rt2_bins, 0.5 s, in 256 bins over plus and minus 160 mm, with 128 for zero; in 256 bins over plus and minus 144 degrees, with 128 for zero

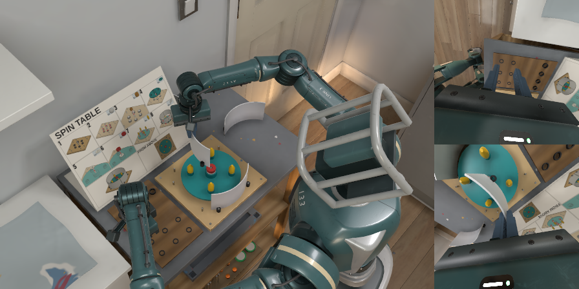R 533 -53 195, 0 0 -100, 66 75 0, 3. L 453 293 167, 0 0 -100, 96 -29 0, 31. Base. Camera 12 646 1282, 31 -52 -80, -84 -54 2

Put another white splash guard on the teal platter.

0 95 211 119 128 128 148 255 128 128 128 128 128 128 183 128 128 128
